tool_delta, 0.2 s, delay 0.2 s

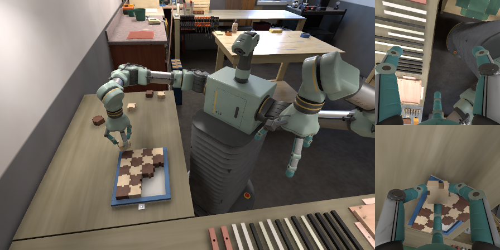R -271 614 608, -1 100 0, 100 1 9, 46, tips 0 -31 147, 28 17 147, -25 15 146. L 294 412 387, 0 100 0, -75 0 66, 142, tips 0 82 147, 71 -41 147, -71 -41 147. Base. Camera 703, 2 64 76, 100 -3 0

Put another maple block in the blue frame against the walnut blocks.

R428596499500500421485t500513496i486488494m513493495 L500499500 B500500500
